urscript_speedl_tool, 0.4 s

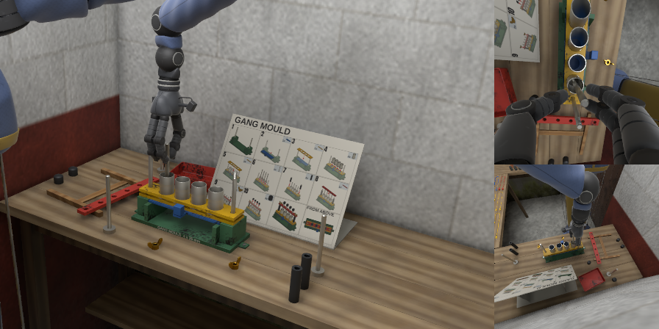R -185 655 1606, -1 99 -15, -48 -13 -87, 29, tips 0 -26 177, 15 26 178, -15 24 178. Base. Camera 860, 2 39 92, 100 -6 0

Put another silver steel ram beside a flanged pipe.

speedl(in_tool([-0.002, 0.032, -0.121, 0.02, -0.02, 0.00]), a=5)
rq_move(205)
set_thumb([0.000, 0.000, 0.000])
set_index([0.000, 0.000, 0.000])
set_middle([0.000, 0.000, 0.000])
set_base([0.000, 0.000, 0.000])
